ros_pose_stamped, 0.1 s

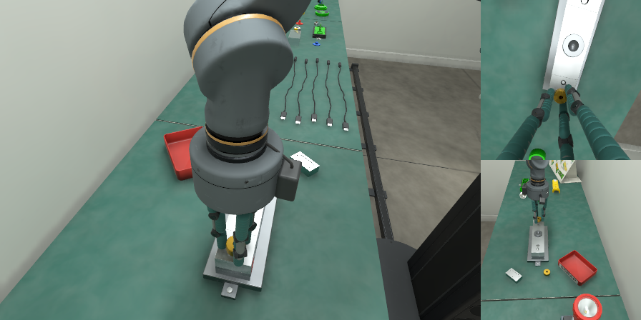R 527 336 84, 0 -1 -100, -55 -83 1, 28. Camera 472 563 462, 16 -73 -66, -97 -24 2
pose: {position: {x: 0.5266, y: 0.3361, z: 0.0843}, orientation: {x: 0.958, y: -0.288, z: 0.000, w: 0.004}}
gripper: {position: 0.0277}

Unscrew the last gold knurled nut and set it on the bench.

pose: {position: {x: 0.5266, y: 0.3361, z: 0.0842}, orientation: {x: 0.999, y: -0.048, z: -0.004, w: 0.000}}
gripper: {position: 0.0198}
